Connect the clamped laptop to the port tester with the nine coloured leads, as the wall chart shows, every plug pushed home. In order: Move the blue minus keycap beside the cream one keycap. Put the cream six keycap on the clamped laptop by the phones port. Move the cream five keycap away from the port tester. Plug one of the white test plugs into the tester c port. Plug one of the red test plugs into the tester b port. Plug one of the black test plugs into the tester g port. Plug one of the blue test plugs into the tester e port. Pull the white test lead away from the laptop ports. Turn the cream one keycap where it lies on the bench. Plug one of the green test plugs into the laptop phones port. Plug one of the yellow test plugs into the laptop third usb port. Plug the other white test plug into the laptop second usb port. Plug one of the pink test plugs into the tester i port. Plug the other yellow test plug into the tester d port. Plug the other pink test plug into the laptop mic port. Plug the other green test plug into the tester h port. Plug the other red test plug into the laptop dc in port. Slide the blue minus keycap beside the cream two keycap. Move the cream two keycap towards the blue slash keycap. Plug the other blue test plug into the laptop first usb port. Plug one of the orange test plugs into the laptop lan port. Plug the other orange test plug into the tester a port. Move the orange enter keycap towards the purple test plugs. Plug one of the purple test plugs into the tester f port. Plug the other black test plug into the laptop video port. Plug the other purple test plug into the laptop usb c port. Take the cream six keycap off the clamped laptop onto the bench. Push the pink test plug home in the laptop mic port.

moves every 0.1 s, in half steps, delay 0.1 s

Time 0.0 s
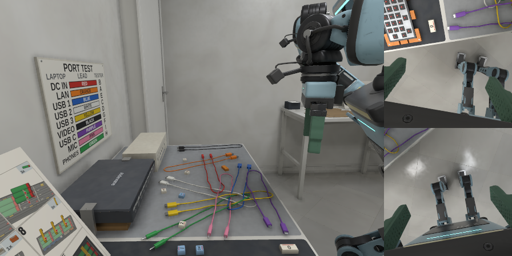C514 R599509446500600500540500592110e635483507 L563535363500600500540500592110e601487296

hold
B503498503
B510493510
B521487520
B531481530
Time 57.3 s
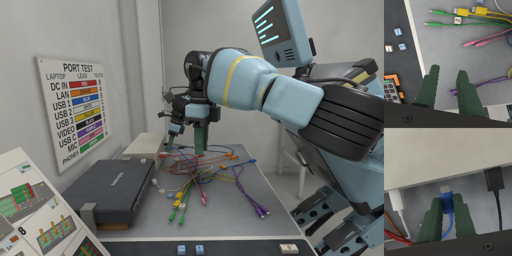C514 R469585500467594502502499600016e542528553 L504548386497600501537500593025e555516331

hold
hold
hold
hold
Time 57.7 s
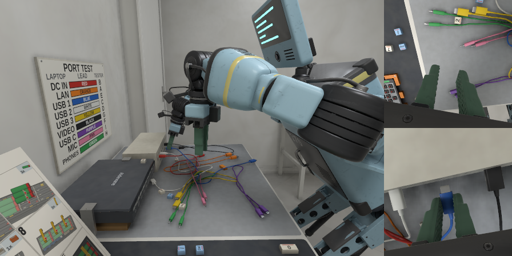C514 R469585500467594502502499600016e542528553 L504548386497600501537500593025e555516331

hold
hold
hold
hold
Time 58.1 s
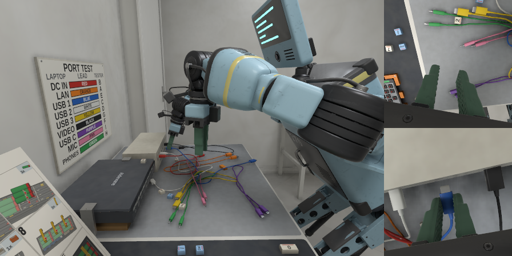C514 R469585500467594502502499600016e542528553 L504548386497600501537500593025e555516331

hold
R498500500500500496500
R494502498500500494500
R492502497501500492500
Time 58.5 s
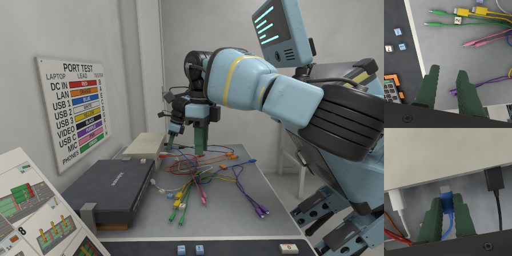C514 R469584500469595502502499600016e541528551 L504548386497600501537500593025e555516331

R494500498501498492500
R492500499
R488500501
R488500501
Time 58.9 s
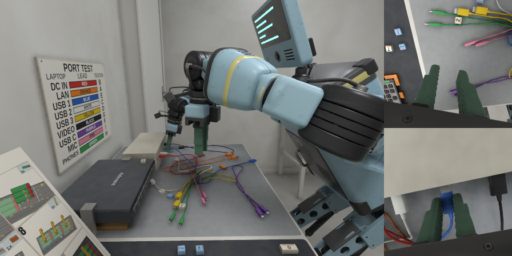C514 R467585500473596502501498600016e540528549 L504548386497600501537500593025e555516331

R488500499
R484500501
R482500501
R480500501
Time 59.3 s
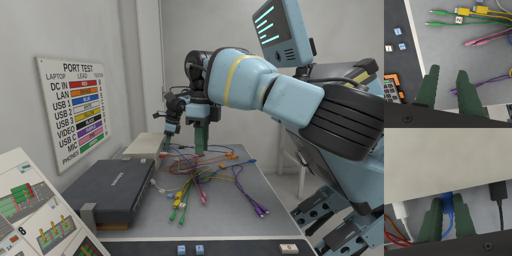C514 R466585500474597502501498600016e539528547 L504547386496600501537500593025e555516331

R478500500
hold
hold
hold
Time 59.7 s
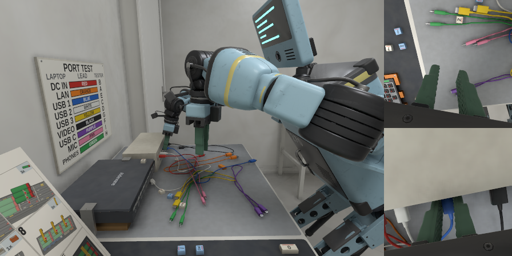C514 R465585500475597502501498600016e538529546 L504547386496600501537500593025e555516331

hold
R492500501
R496500500500502504510
R498500500500502504507
R500502500500500502500
hold
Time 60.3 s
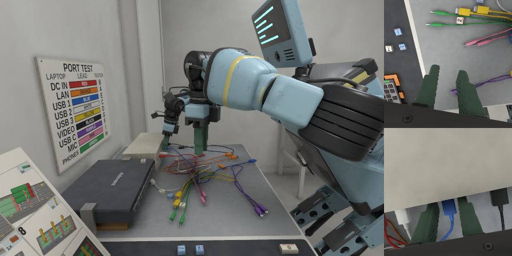C514 R464585500473596502502498600023e539528547 L504548386497600501537500593025e555516330

hold
hold
R500482500 L493510510502486502500
R504466500 L489520519502470504500
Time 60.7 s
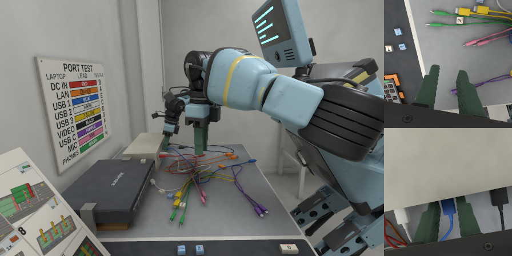C514 R464585500473596502502498600023e539528547 L504548386496600502535500594025e554516331

R522460500500496498500 L482532531501454508500
R542460499498490494500e516470523 L475540540501442512503
R560450500499486490500e518466527 L473542542501436512500
R574442499501482486500 L475542540499436512500
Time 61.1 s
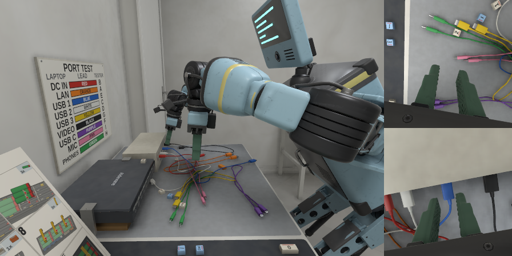C514 R471575500476597500497499600023e542522551 L499555393490599500498500600028e550517335

R580440498501480486500 L475542538497436514500
R580440498501480486500 L475544538495436514500e469502542
R580440500501480484500 L475542540495436512500e466498552
R580440500503480484500 L475540538495436512500e464500560
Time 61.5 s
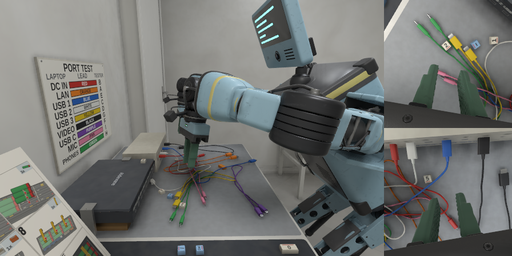C514 R488562499485599498482499598023e547516558 L494565402483598490451501587028e543518345

R574444499503480486500 L475540536493436512500e463504566
R566450499503484488500 L479542537491436509500e465510568
R550460499503488490500 L482540535491440507500e467512572
R534472500 L484534531492448505500
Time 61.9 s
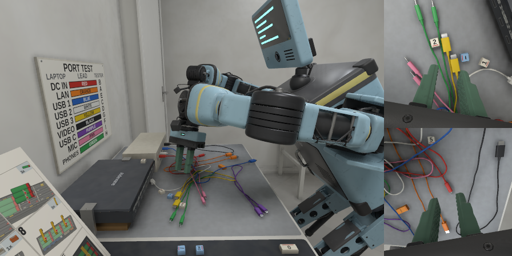C514 R504550499494600499469499595023e551511560 L489574411485596476416500554028e535520360

R518488499500498496500 L488526523494460504500
R506496500 L491518517496472504500
L495510508498484502500
hold
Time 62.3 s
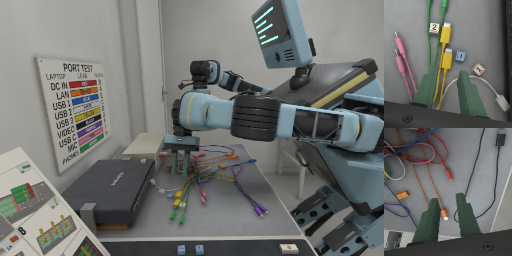C514 R507547499497600499468500595023e552510561 L486579415490594468404500528028e532522368

hold
L494500502500516500500
L488502505502532498500
L481504507502548498500
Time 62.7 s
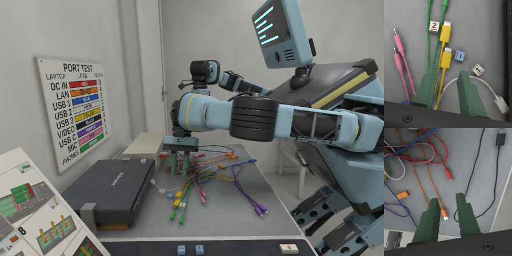C514 R507547499497600499468500595023e552510561 L485580416488594469406500535028e532522368

L477504508504560498485e505500480
L477504508504566496500e505498480
L477504508502568496500e505504478
L477506510502568496500e505506480
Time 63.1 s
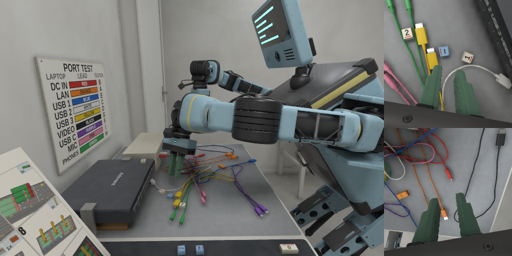C514 R507547499497600499468500595023e552510561 L481581417478595479432500573013e533523364

L477504510502566496500
L477504510502566496500
L479506511502566494500
L481506509500566494500
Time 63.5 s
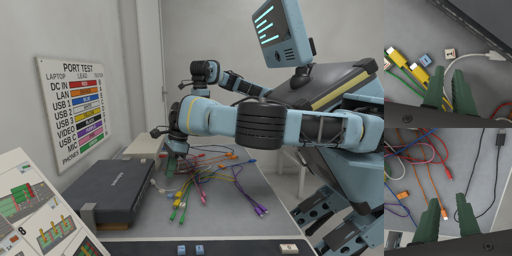C514 R507547499497600499468500595023e552510561 L476582420474596493476500597013e534526360

L481504511500568496500e500506496
L481504511500568496500
L481504509498566496500
L483506507498560496500
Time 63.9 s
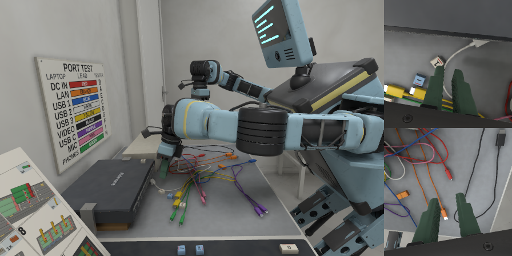C514 R507547499497600499468500595023e552510561 L471583422477597506527500596013e534528360

L485504507498554496500
L490504505498544498500
L492500503498530498500
L496500502498516500500
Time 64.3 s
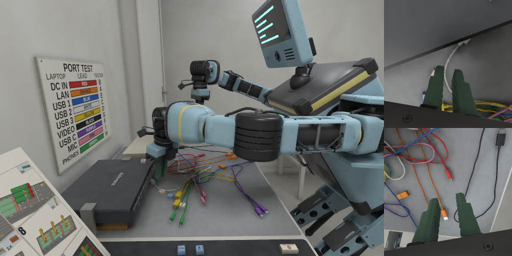C514 R507547499497600499468500595023e552510561 L468583423483598513561500580013e532530363

hold
L500500500500500500500
hold
L500502500
L498510500
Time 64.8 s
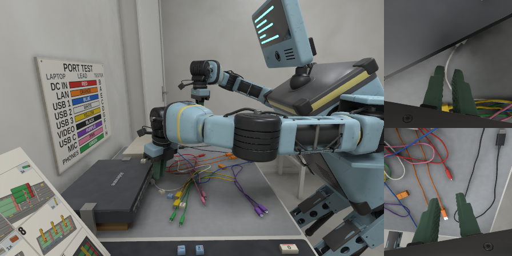C514 R507547499497600499468500595023e552510561 L468583423484598513564500577013e532531363

L498520502500502500500
L496530502
L494534502500502500500e498510506
L496538502
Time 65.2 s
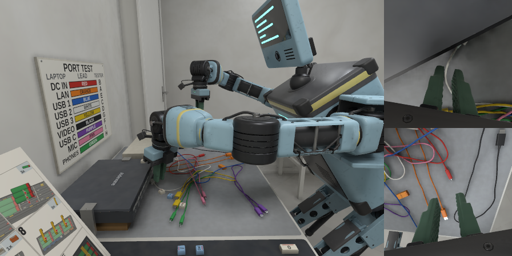C514 R507547499497600499468500595023e552510561 L467589424484598513565500576013e532533364

L498536502500502500500
L500528500
L498514500
L500506500
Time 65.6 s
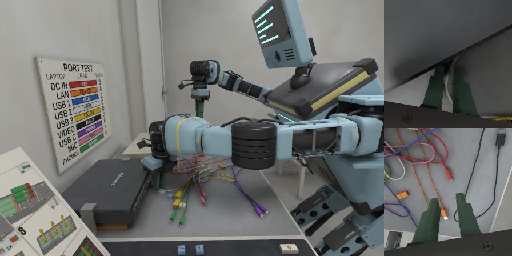C514 R507547499497600499468500595023e552510561 L467595424485598513566500575013e532536365

hold
hold
L500504500500500500487
hold
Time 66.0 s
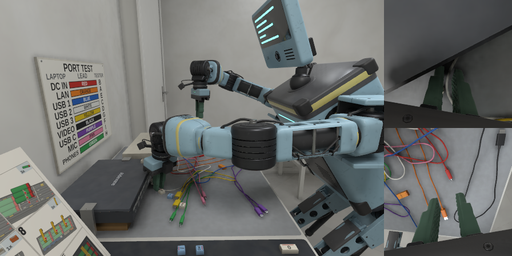C514 R507547499497600499468500595023e552510561 L467595424485598514566500575006e532536365

hold
hold
L498504498
L504500504
L513496511
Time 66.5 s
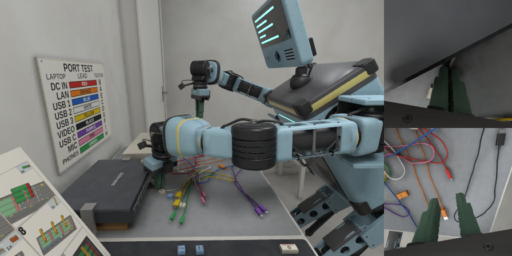C514 R507547499497600499468500595023e552510561 L467595424484598513566500575003e532536365

L525494516
L535496514
L539500511
L539504509
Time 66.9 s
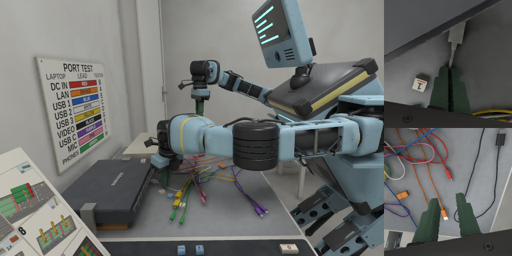C514 R507547499497600499468500595023e552510561 L474595428484598513566500575003e533535362

L534504506
L524504504500500498511e503492492
L512502501e500494498
hold
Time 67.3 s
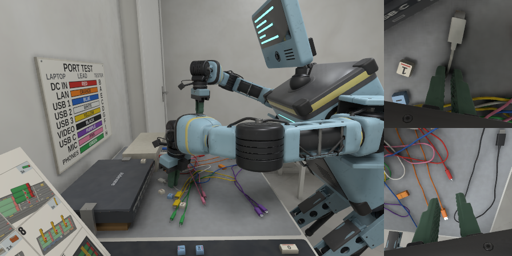C514 R507547499497600499468500595023e552510561 L480595428485598513566500575013e533534360

hold
L500498500
L500478500
L500454500
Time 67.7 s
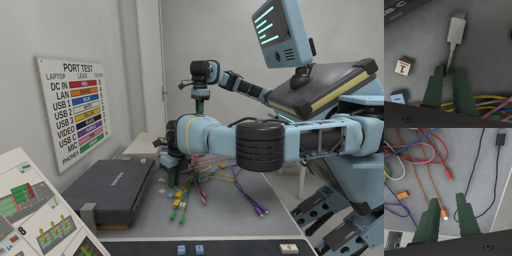C514 R507547499497600499468500595023e552510561 L480593428485598513566500575014e533534359

L500444500
L500450500
L500470500
L498490500
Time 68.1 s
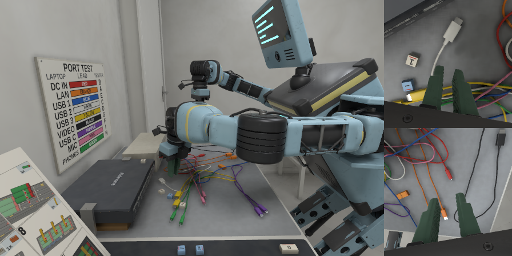C514 R507547499497600499468500595023e552510561 L480583428485598513566500575014e534530359

hold
hold
hold
hold
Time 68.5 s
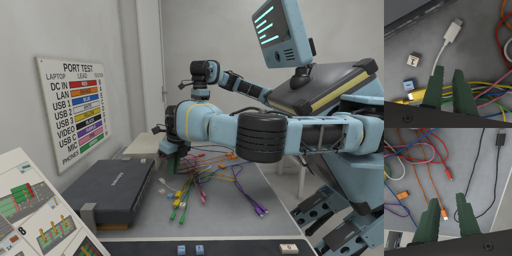C514 R507547499497600499468500595023e552510561 L480583428485598513566500575014e534530359

L500484500
L500470500500498500500e502476502
L498472500502488502500e502480500
L496486496502474502513e502488498
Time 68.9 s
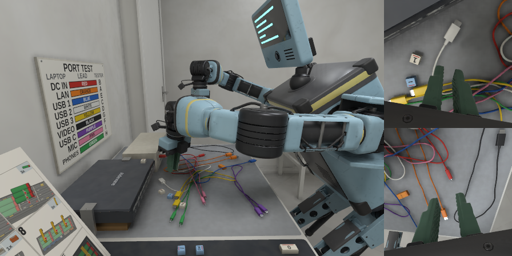C514 R507547499497600499468500595023e552510561 L479578428484598513563500578014e534526360

L491496489502456504500
L487498487504440506500
L487500485504432506500
L487500483501432508500
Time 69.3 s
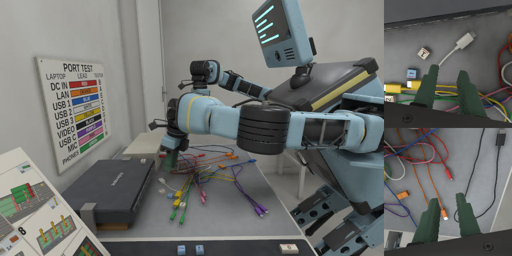C514 R507547499497600499468500595023e552510561 L477578426476597507525500597027e534525359

L487500483501434508500e497488510
L487502483499432508500e497486518
L489502483499432508500e495490522
L489502483500434506500e494492524
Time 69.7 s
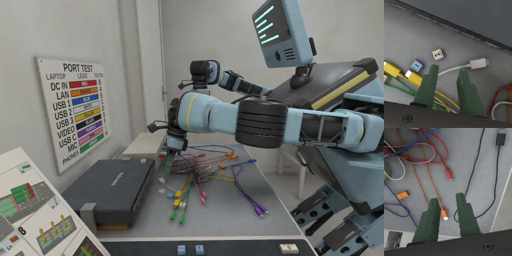C514 R507548499497600499468500595023e552510561 L474579422471595492474500597027e534523363

L491500483498438506500
L493502485496446506500
L495504490498464504500
L497502492500482502500
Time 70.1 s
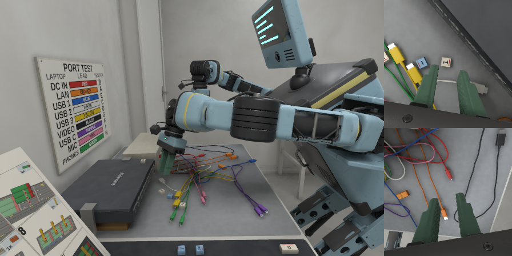C514 R507547499497600499468500595023e552510561 L473579419473594479439500579027e532522368

R500500498
L500500500500498500500
hold
hold
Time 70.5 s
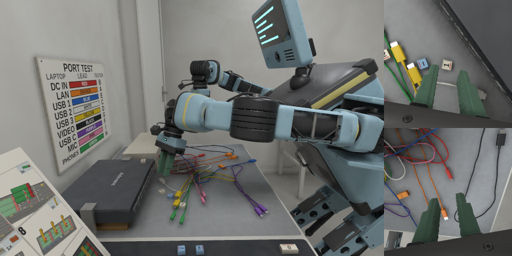C514 R507547499497600499468500595023e552510560 L472579418473594479436500577027e532522368

L498514498500498500500
L496528498500496500500
L496542498498496500500
L494548496498494500500
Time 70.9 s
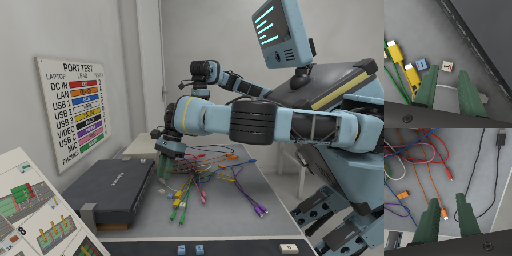C514 R507547499497600499468500595023e551510560 L472584418474594477434500576027e531525369

L491550491e496522506
L491548491e498518502
L494536494
L496520496
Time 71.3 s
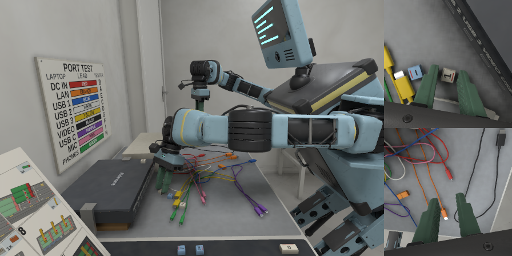C514 R507547499497600499468500595023e552510560 L470594416475594477433500574027e531530370

L498508498
hold
hold
L498504498500500498486
hold
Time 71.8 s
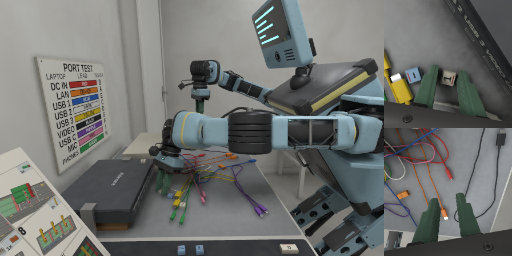C514 R507547499497600499468500595023e552510560 L470595416474594477433500574026e531530370

hold
hold
hold
hold
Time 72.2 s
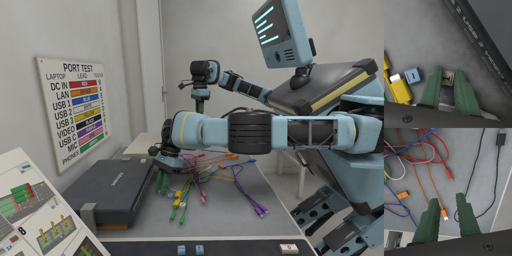C514 R507547499497600499468500595023e551510560 L470595416475594477433500574018e531531370

L500500498
L500494498500502500500
L500488500500508500500
L500482502500516500500
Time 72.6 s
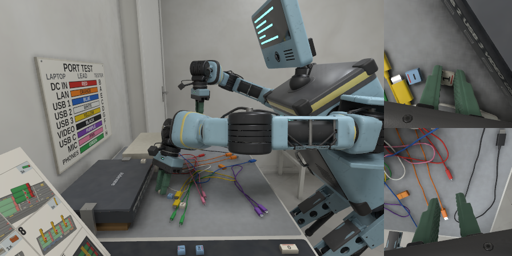C514 R507547499497600499468500595023e551510560 L470594416474594478435500576018e531530369

L500480500500524500500
L498480500500532500500
L498486498500534500500
L500494494500534500500
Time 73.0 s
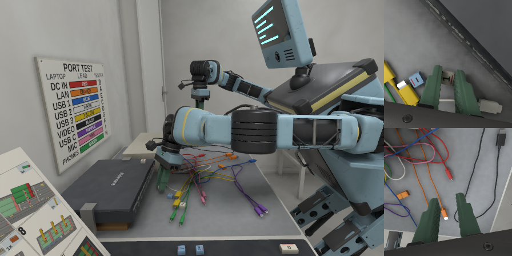C514 R507547499497600499468500595023e552510560 L469590416470594484453500589018e532528364

L500506494500534500500
L500514498500532498500e507504478
L500518500500526498500e505502486
L500518500500520500500
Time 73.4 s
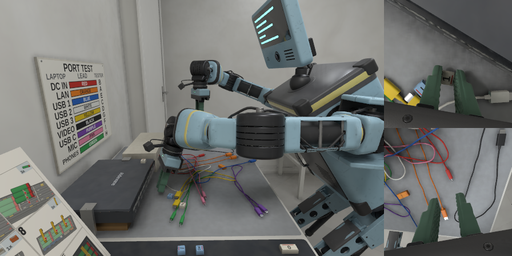C514 R507547499497600499468500595023e552510560 L470592415467594491476501597018e534529360

L500518500
L500514500
L500508500500500500500
L498504500500502500510
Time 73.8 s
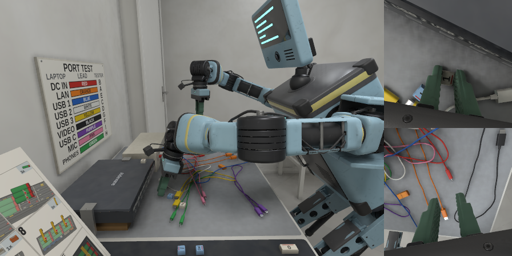C514 R507547499497600499468500595023e552510560 L470595415467594493480500598018e534530359

L498504500500500500507
hold
L500504502500500500500
L500500502
L500486502
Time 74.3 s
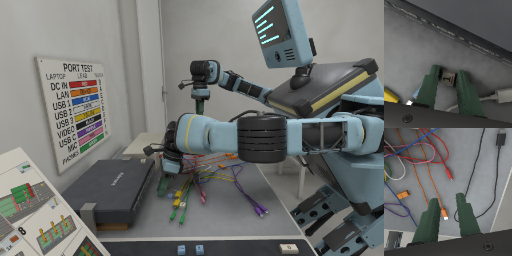C514 R507547499497600499468500595023e552510560 L469595415467594493480500598024e534531359

L500470502
L500462500
L500464498
L500478500
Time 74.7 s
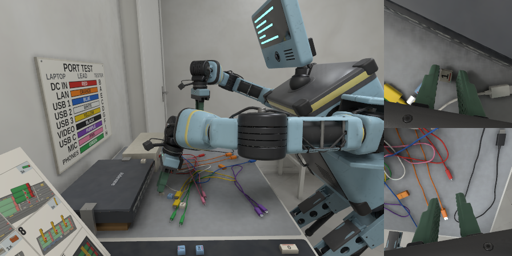C514 R507547499497600499468500595023e552510561 L470589415467594493481500598025e534528358

L500494500
hold
hold
L500484500
L500468498500498500500
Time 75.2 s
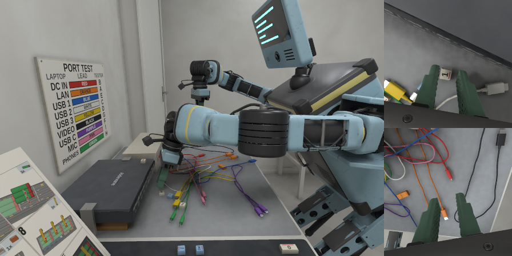C514 R507547499497600499468500595023e552510560 L470587415467594493480500598025e534527358

L503464492500488500500e502476500
L507470482500474500494e504476500
L514480469500456500500e504484496
L523490453500442500500e507488488
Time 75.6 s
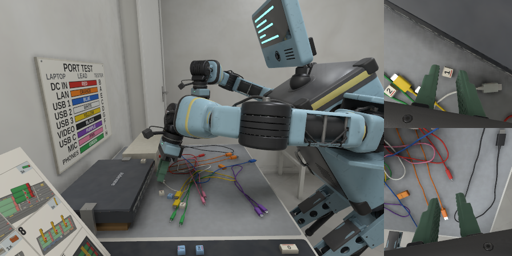C514 R507547499497600499468500595023e552510561 L471579412468594488467500594019e535522358

L528496446500436500500
L528500446500436500500
L528506446500436500500
L528506448500436500500e505498488
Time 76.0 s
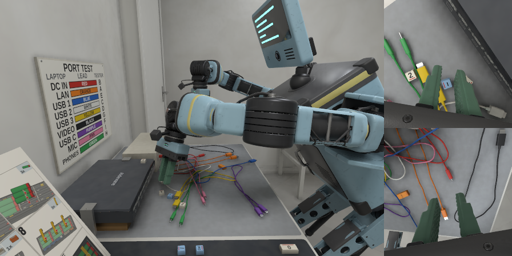C514 R507547499497600499468500595023e552510561 L477579401477594475427500568019e537522354

L527504452498440500500
L523502457498450500500
L518502469500466500500
L511502479500480500500
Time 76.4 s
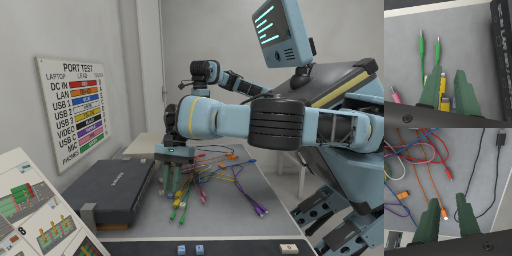C514 R507547499497600499468500595023e552510561 L482580391489594467405500532019e539522351

L507502488500492500500
L502502496500498500500
L500500500
hold
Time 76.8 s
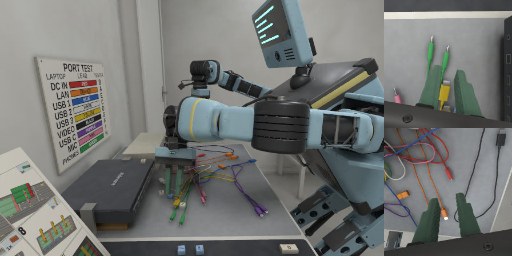C514 R507547499497600499468500595023e552510561 L483580389491594467404500526019e539522350

L500502500
L502510496
L505524490
L503536486500498500500
L499544486
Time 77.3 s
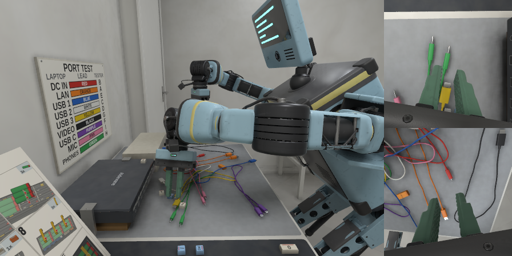C514 R507547499497600499468500595023e552510561 L484584387491594467404500526019e539525348

L497546486e500518494
L497546486e500514496
L499532490
L498518496
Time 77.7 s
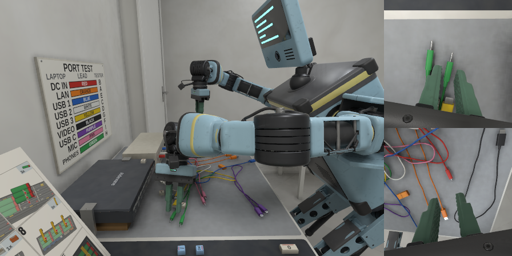C514 R507547499497600499468500595023e552510561 L483593384492594466403500526019e539528347

L500510498
hold
hold
L500500500500500500481
